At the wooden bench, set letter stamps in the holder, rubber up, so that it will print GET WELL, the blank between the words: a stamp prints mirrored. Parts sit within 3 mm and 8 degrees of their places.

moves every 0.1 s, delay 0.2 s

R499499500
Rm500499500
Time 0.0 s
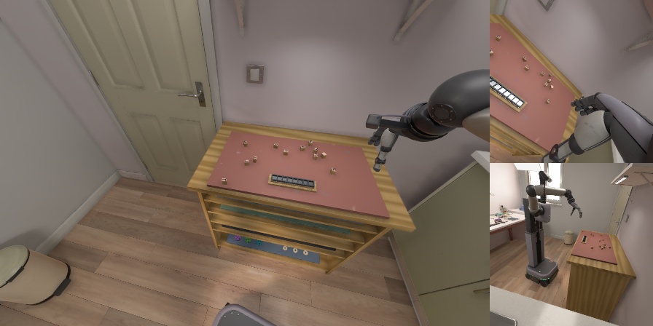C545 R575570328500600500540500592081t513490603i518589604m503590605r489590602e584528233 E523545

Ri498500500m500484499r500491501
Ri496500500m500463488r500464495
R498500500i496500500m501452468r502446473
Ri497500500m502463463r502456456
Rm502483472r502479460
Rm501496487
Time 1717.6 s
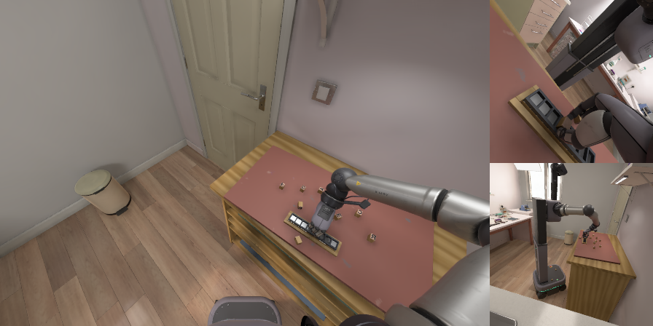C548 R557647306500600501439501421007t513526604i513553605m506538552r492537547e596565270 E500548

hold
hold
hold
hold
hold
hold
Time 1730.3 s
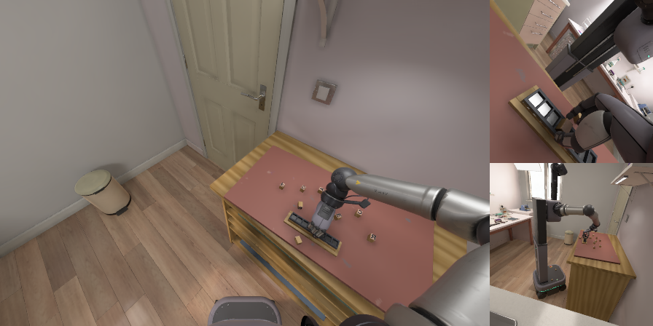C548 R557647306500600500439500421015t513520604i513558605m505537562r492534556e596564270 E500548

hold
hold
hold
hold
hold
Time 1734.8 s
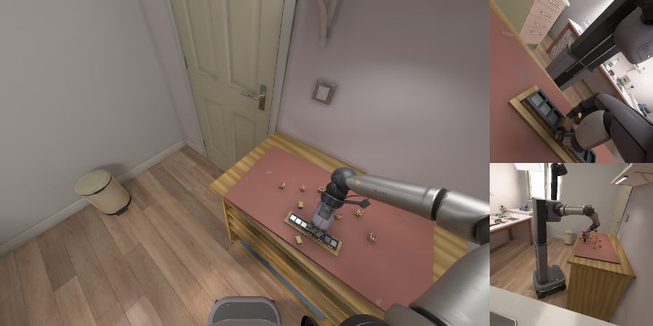C548 R558647306500600500439500421015t513520604i513558605m505537562r492534556e596564270 E500548

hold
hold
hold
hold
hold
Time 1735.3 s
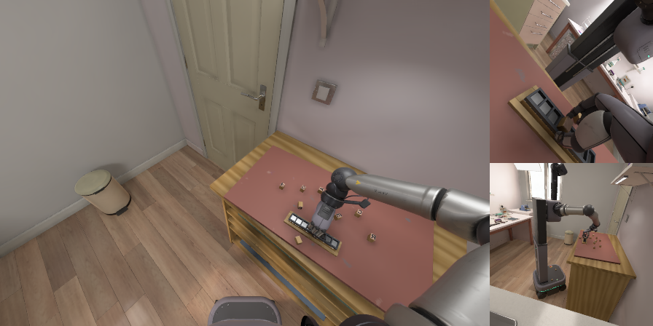C548 R557647306500600500439500421015t513520604i513558605m505537562r492534556e596564270 E500548

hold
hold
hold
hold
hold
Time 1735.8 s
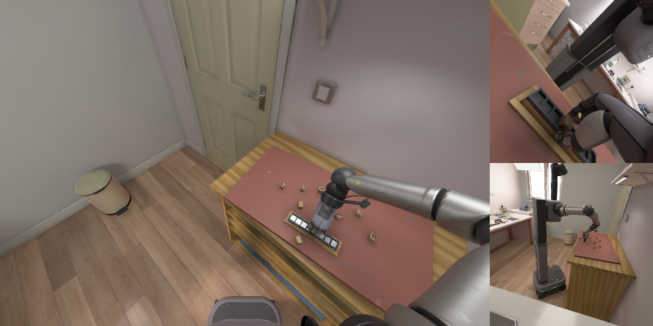C548 R557647306500600500439500421015t513520604i513559605m505537562r492534556e596564270 E500548

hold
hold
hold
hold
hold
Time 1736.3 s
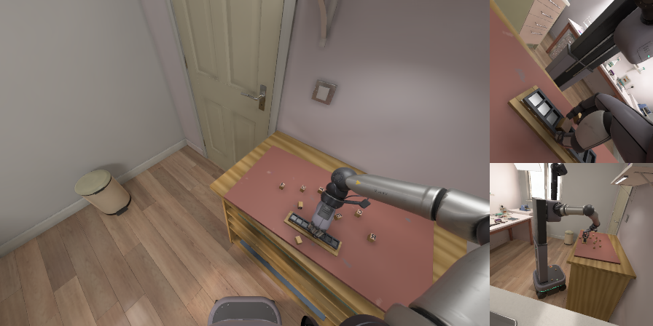C548 R558647306500600500439500421015t513520604i513558605m505537562r492534556e596564270 E500548

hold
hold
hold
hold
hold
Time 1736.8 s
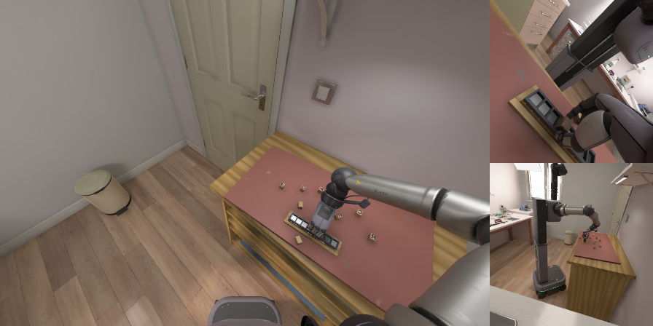C548 R558647306500600500439500421015t513520604i513558605m505537562r492534556e596564270 E500548

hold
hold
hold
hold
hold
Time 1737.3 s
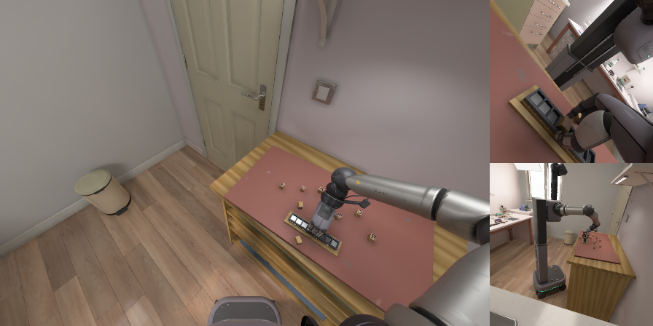C548 R557647306500600500439500421015t513520604i513558605m505537562r492534556e596564270 E500548

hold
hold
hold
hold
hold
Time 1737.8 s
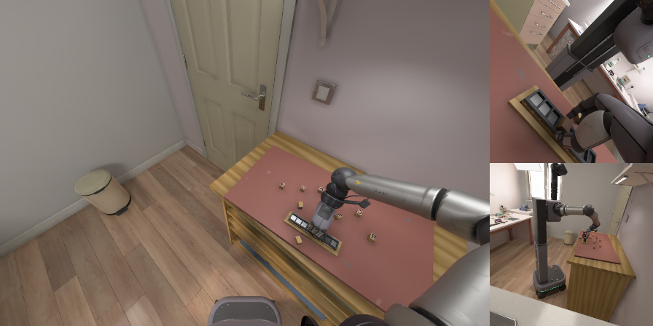C548 R557647306500600500439500421015t513520604i513558605m505537562r492534556e596564270 E500548

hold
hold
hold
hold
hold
